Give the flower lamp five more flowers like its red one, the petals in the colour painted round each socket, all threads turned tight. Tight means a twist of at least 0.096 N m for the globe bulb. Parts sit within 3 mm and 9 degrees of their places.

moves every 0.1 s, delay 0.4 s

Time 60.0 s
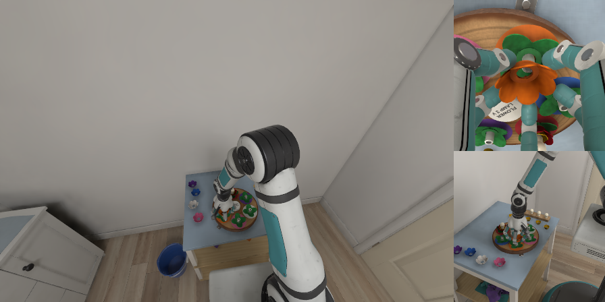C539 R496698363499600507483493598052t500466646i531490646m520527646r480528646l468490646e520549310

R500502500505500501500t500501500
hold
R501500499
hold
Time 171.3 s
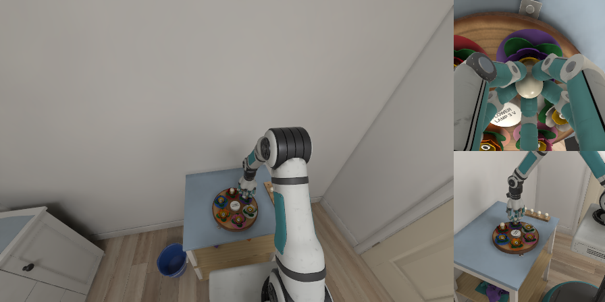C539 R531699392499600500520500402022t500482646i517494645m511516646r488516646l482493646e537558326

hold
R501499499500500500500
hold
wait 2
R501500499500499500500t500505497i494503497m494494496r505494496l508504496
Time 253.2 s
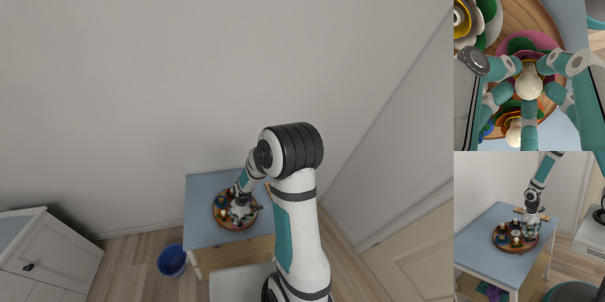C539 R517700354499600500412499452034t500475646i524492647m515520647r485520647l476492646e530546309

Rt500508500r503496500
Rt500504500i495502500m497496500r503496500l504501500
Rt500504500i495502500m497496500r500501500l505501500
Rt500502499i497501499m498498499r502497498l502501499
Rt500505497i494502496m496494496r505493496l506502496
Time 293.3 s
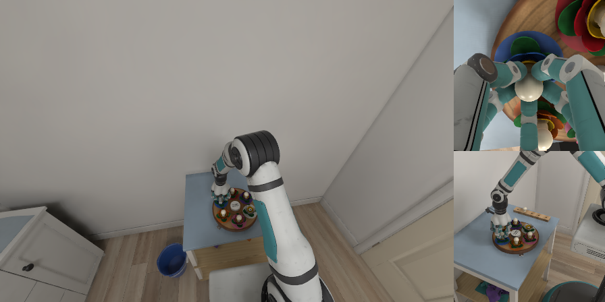C539 R492701385500600500556500417022t500482646i517494646m511515646r488515646l482493646e518560323

R501497499500494500500m500501500r500501500
R501498499500479500500t500499499i500500499m501500499l499500499
R501499499500461500500t500498499i502499499m502501499r499502499l498500499
R501499498500451500500t500496499i504498499m502503499r498503499l496499499
R501499498500449500500m502503500r498503500l497499500
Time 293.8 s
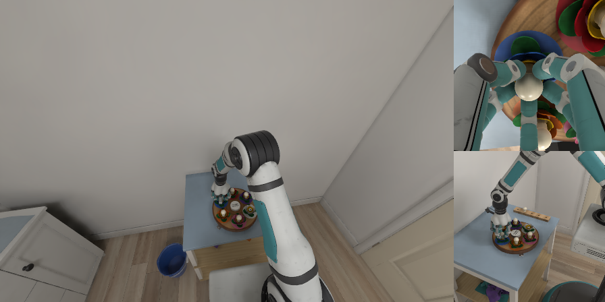C539 R492700385500600500559500419025t500480647i519494646m512517646r487517647l480493647e518560323

R501499499500449500500t500499500i502499500m501501500r499501500l499500500
R501499500499449500500t500499501i501500501m500501501l500500501
R501499499499449500500i501500501m500501501r500500501l500500501
R501499499500449500500
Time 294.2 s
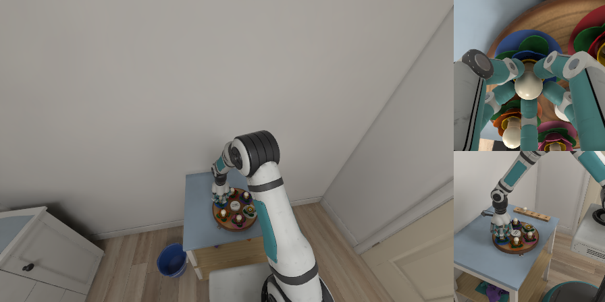C539 R492700385500600500594500467031t500477646i521493645m514518645r486519646l478492646e518560323

R501499499500449501500r500501500
R501499499500449501500
R501499499500449500500
R501498499500449500500l499500500
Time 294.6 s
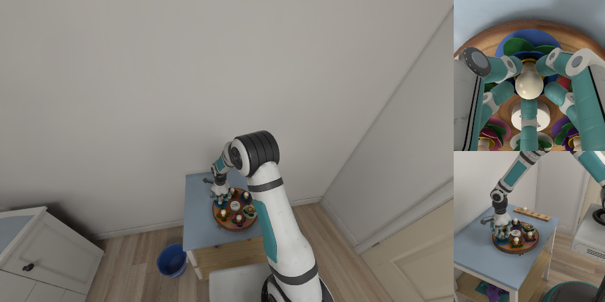C539 R492700385501600500590500543034t500475647i523492646m514520646r485520647l477492647e518560323

R501498499500449500500
R502499499500449500500
R501499499500449500500
R501499500500449500500
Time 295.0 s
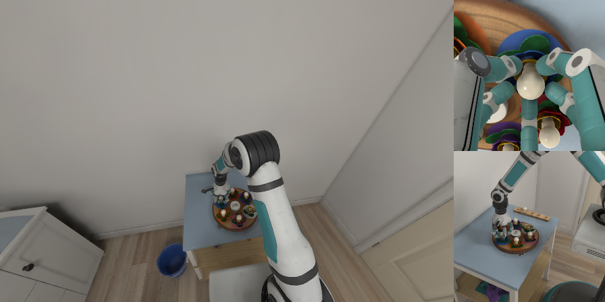C539 R492700385500600500533500594034t500475647i524492646m514520646r485520646l477492647e518560323

R501499500500448500500
R502499499499449500500
R501499499499449500500
R501499500500449500500
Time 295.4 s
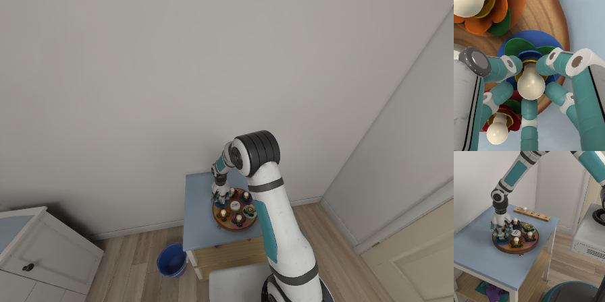C539 R492700385500600500457500590034t500475647i524492646m514520646r485521646l476492647e518560323

R501499500500449500500
R501499499500449501500
R501499499500449501500
R501499499500450500500
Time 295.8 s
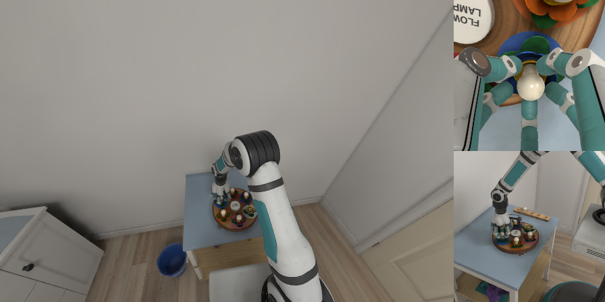C539 R492700385501600499406501533034t500475647i524492646m514520646r485521646l476492647e518560323

R501499500500466500500
R501499499500487500500
R501499499
hold
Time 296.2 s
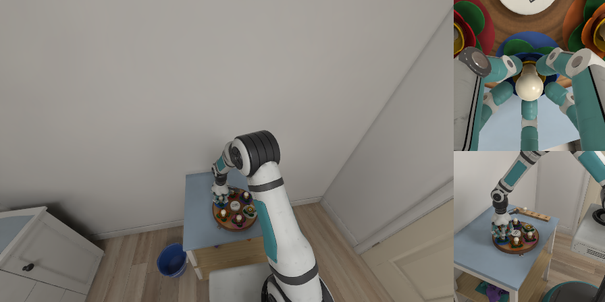C539 R493700385500600500410500457034t500475647i524492646m514520646r485521646l476492647e518560323

Rt500501500l501501500
Rt500505500i496501500m498497500r502497500l505502500
Rt500505500r504494500
Rt500505500i496502500m498496500r502496500l505502500
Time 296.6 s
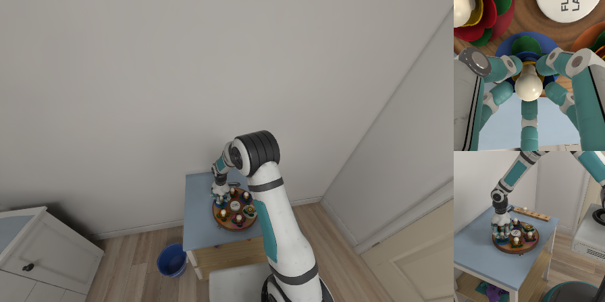C539 R492700385500600500421500439034t500475647i524492646m514520646r485521646l476492647e518560324

Rt500505500i496502500m497496500r501498500l506502500
Ri496502500m497496500r500501499l501500499
Rt500502499i499500499m499499499r502497499l503501498
Rt500505497i495501497m496495496r505493496l508503495
R501499499500502500500t500506496i493502496m495493495r507490495l511504495
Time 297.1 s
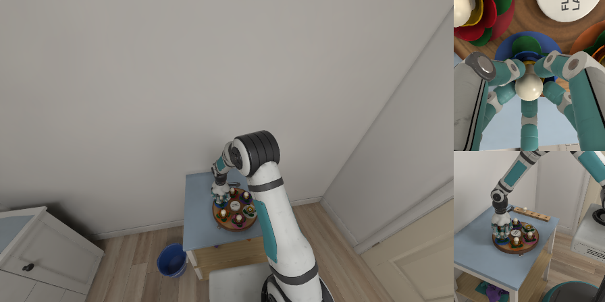C539 R492700385500600500421500439026t500480647i520493646m513517647r487518647l480493647e518560324

R501498499500518500500r506491496
R501498499501539500500r505492496
R501498499501550500500t500506497m494493496
R501498499500552500500t500507497i492503496m493492495r505490495l511503495
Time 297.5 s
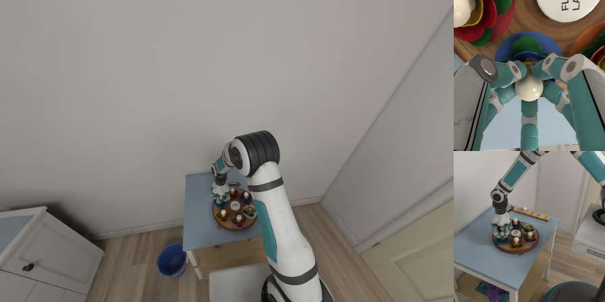C539 R493700385501600499420500440023t500482647i518494646m512516646r488517646l481494647e518560323

R501498499500552500500t500508496i491504495m493491494r506489494l512503494
R501498499500552500500m492491494
R501498499500553500500
R502498499500553500500
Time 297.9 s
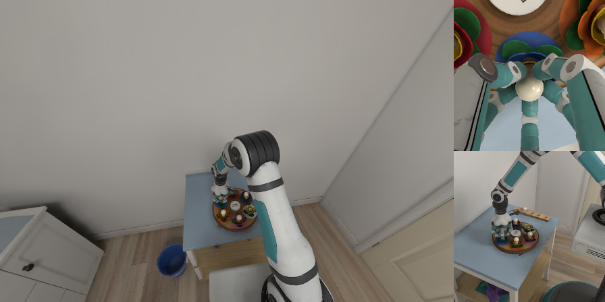C539 R492700385501600500400501504023t500482646i518494646m512516646r489517646l482494647e518560323

R502498499501552500500
R501498499501552500500
R501497499500552500500
R502497500500551500500
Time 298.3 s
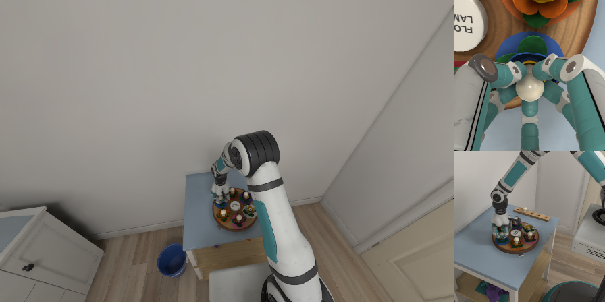C539 R492700385500600499434501575022t500482646i518495646m512516646r489517646l482494647e518560324

R502498500500551500500
R502498499500552500500
R502497499500552500500
R502497499501552500500
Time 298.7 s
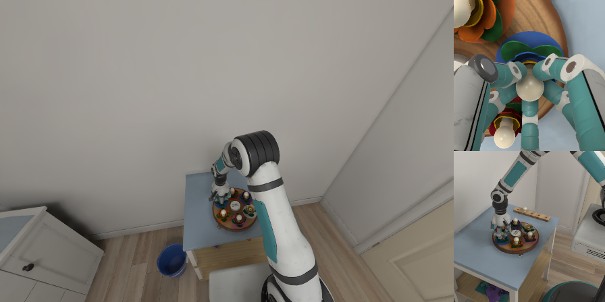C539 R492701385501600500507500600022t500482646i518494646m512516646r489517646l482494647e518560323

R502498499501552500500
R502498499500552500500m491492494r504489494
R502497499500553500500
R502497499500553500500
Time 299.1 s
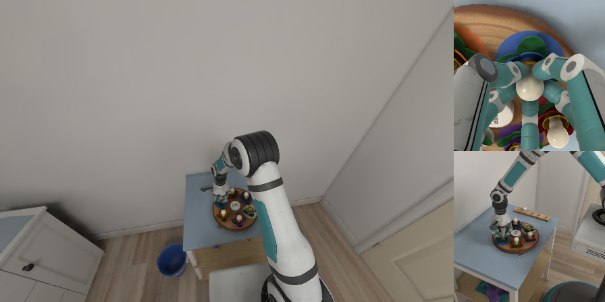C539 R492701385500600500576500565022t500482646i518494646m512515646r489516646l482494647e518560323

R502497499500546500500i491507495m490493494l512502494
R502497499500538500500i492509495m489494494r502488495l512500494
R502497499500534500500i493511495m487496495r501488495l513498494
R502496500501533500500l513496494
